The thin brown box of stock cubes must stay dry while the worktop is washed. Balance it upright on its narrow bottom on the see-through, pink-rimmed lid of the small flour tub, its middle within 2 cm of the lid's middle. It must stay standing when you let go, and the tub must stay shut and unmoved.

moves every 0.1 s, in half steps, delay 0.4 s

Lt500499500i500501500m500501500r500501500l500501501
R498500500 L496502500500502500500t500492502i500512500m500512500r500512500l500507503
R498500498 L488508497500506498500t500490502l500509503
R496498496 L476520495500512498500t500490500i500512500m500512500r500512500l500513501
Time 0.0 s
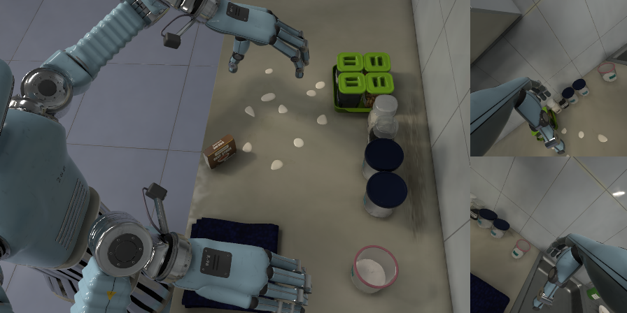C560 R491662286500600500599500486108t516523626i525655627m507655627r489656622l472656603e421648230 L500652387500600500401500514108t516477626i525345627m506345627r489344622l472344603e433652445

R492498492 L464532494500520496500t500488500i500512500m500512500r500512500l500511499
R491500488 L452544494498528494500t500490499i500512500m500512500r500512500l500511499
R489500485 L442552492498534494500t500492499i500505500m500505500r500505500l500504499
R487500483 L440558489498536496500t500493499i500505500m500505500r500505500l500504500e445572526
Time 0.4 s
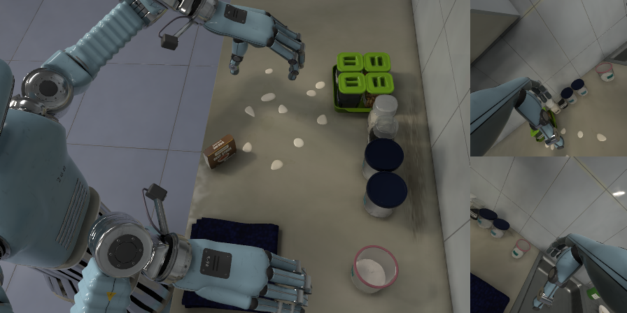C560 R491662286500600500599500486108t516523626i525655627m507655627r489656622l472656603e420648230 L498653386501600500402501517097t516469628i525356627m506356627r489355622l472353607e432653446

R487500483 L442562490496536496500r500503500e451592514
R489498484 L444564492496536496500t500496500
R489500484 L446566492496536496500t500496500
R487498481 L448568494496536496500t500499500i500501500m500501500
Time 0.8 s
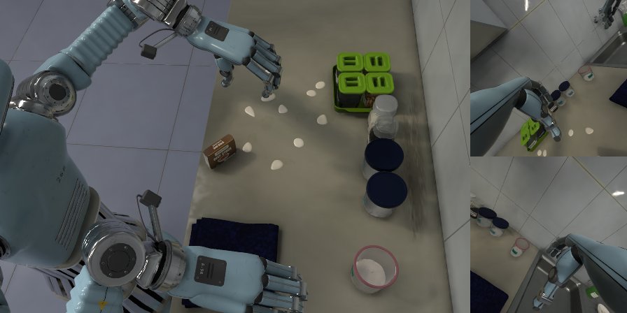C560 R489662283500600500599500486108t516523626i525655627m507655627r489656622l472656603e418648228 L488663385506600499408506538075t516458628i525368627m506367627r489367622l473365606e420660453

R487500481 L452572494496536496500t500497500i500503500m500502500
R487500481 L460572494496536496500t500499500i500501500m500501500
R489500484 L468572495496534496500t500498500i500499500m500499500
R491498486 L478564497496528498500m500499500
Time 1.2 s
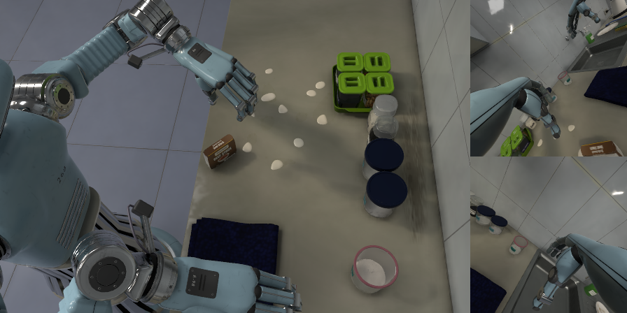C560 R486662279500600500599500486108t516523626i525655627m507655627r489656622l472656603e414648225 L476678382509599494422511561066t516453628i525371627m506370627r489370622l473367606e409681454

R491500488 L486554499496522500500
R492500492 L492542500498516500500
R494500494 L496528498500508500500
L498516500
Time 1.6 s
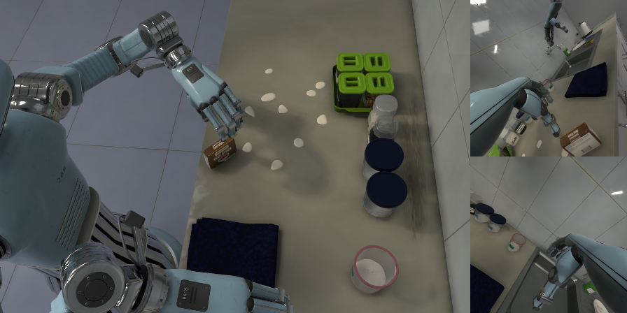C560 R484662276500600500599500486108t516523626i525655627m507655627r489656622l472656603e409648222 L468693381511599488441516579064t516452628i525372627m506371627r489370622l473367606e396699450

hold
hold
L500500500t500499500i500501500m500501500r500501500l500501500
L502510502t500495500i500505500m500505500r500505500l500505500
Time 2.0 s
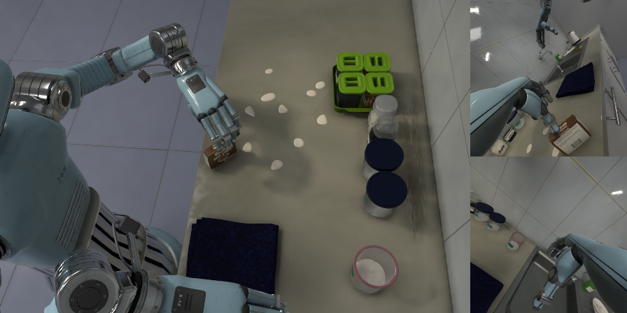C560 R482662274500600500599500486108t516523626i525655627m507655627r489656622l472656603e407648221 L466701381510598486449518584064t516451628i525371627m506371627r489370622l473367606e391705447

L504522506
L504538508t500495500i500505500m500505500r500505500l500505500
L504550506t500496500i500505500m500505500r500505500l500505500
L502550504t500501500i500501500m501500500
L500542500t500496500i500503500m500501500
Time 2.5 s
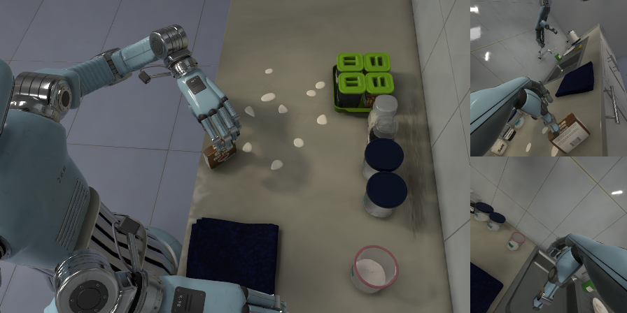C560 R482662274500600500599500486108t516523626i525655627m507655627r489656622l472656603e406648221 L467703381510598486449517584061t516450628i525373627m506372627r489371622l473369606e390706447

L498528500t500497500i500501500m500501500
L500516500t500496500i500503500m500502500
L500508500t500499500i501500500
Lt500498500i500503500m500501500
